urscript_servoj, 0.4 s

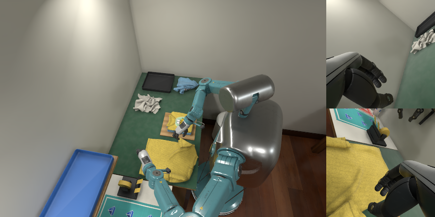R joints 69 25 -84 127 37 -74 49, 362 25 123, 0 1 -100, 64 76 0, 26, tips 15 26 124, 21 67 125, 4 67 125. L joints -18 106 3 124 -23 -8 106, 494 295 232, 46 -17 -87, -68 56 -47, 25, tips 15 -27 124, 21 -66 125, 4 -67 125. Torso joints 299. Base. Camera 164 594 1195, 30 -54 -78, -90 -43 -5
servoj([1.1999, 0.4434, -1.4668, 2.2104, 0.6523, -1.2960, 0.8637]) # right
rq_move(185) # right
set_thumb([0.015, 0.026, 0.124]) # right
set_index([0.021, 0.067, 0.125]) # right
set_middle([0.004, 0.067, 0.125]) # right
servoj([-0.3108, 1.8563, 0.0516, 2.1722, -0.3975, -0.1310, 1.8555]) # left
rq_move(189) # left
set_thumb([0.015, -0.027, 0.124]) # left
set_index([0.021, -0.066, 0.125]) # left
set_middle([0.004, -0.067, 0.125]) # left
set_torso([0.299])
set_base([0.000, 0.000, 0.0000])

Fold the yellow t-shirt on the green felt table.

servoj([1.2035, 0.4426, -1.4645, 2.2128, 0.6556, -1.3002, 0.8644]) # right
set_thumb([0.015, 0.026, 0.125]) # right
servoj([-0.0171, 1.5419, -0.2090, 2.2849, 0.0329, -0.4122, 1.2924]) # left
rq_move(188) # left
set_thumb([0.015, -0.026, 0.124]) # left
set_torso([0.297])
